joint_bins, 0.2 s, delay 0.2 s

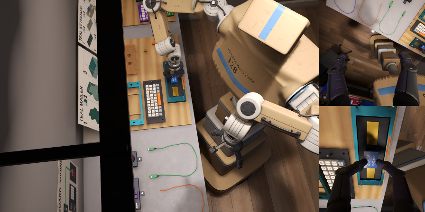R joints 66 59 -111 126 -62 -33 -1, 198 -335 66, -2 -1 -100, -88 47 1, 19, tips 0 -19 145, 0 17 145. L joints 142 22 -112 99 -84 47 -110, 353 208 472, 0 0 -100, 0 -100 0, 126, tips 0 75 146, 0 -74 147. Torso joints 623. Base. Camera 721 395 1633, -21 -37 -91, -83 56 -3

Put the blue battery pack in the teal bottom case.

127 128 128 129 129 125 128 9 128 128 128 128 128 128 128 128 128 128 128 128 128 255 128 128 128 128 128 128 128 128 128 128
